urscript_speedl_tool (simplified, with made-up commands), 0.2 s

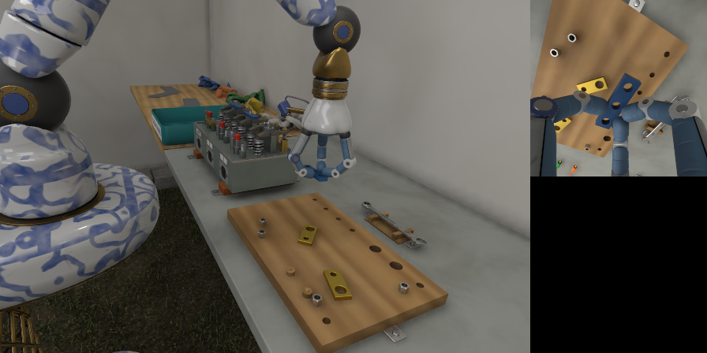R 115 250 570, 1 100 0, 92 0 40, 14, tips 0 -22 133, 9 8 130, -8 8 130. Base. Camera 354, 2 41 91, 100 -4 0

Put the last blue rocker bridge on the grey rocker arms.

speedl(in_tool([0.216, 0.006, -0.067, 0.01, 0.01, -0.04]), a=5)
rq_move(255)
set_thumb([0.000, 0.000, 0.000])
set_index([0.000, 0.000, 0.000])
set_middle([0.000, 0.000, 0.000])
set_base([0.000, 0.000, 0.00])
